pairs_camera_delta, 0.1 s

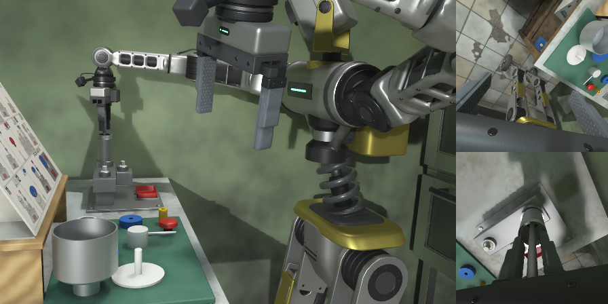R -380 -79 1387, -4 98 19, 10 -19 98, 22. L 4 -39 546, -11 90 42, -58 -40 71, 110. Base. Camera 416, 4 -98 -19

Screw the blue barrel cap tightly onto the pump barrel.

R: position x=+0 y=-3 z=-1 | L: position x=+0 y=+0 z=+0 | base forward=+0 left=+0 turn_left=+0.0
